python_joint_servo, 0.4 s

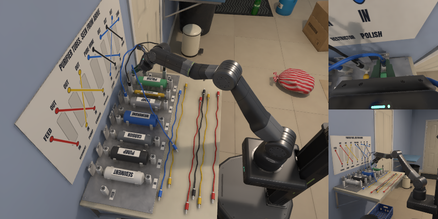R joints 21 56 31 20 50 -26, 849 -301 110, 71 1 -70, -1 -100 -2, 13. Torso joints 325. Base. Camera 512 620 999, 11 -60 -79, -99 -17 0
arm.servo_j([0.359, 0.984, 0.546, 0.341, 0.877, -0.462])
arm.gripper.move(0.013)
torso.move(0.325)
base.move(0.000, 0.000, 0.000)

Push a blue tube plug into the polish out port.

arm.servo_j([0.360, 1.002, 0.576, 0.357, 0.833, -0.484])
arm.gripper.move(0.000)
